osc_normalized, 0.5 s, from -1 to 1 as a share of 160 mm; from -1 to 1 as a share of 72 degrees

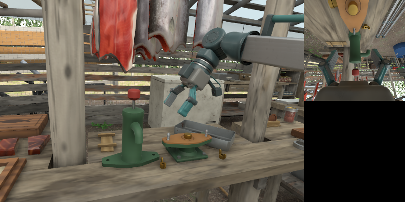R 844 -14 154, 21 49 -84, -92 39 0, 90. Base. Camera 501 384 297, 72 -65 -23, -66 -75 6

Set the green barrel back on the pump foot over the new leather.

[0.119, 0.283, 0.024, -0.016, 0.011, 0.000, -0.87, 0.000, 0.000, 0.000]
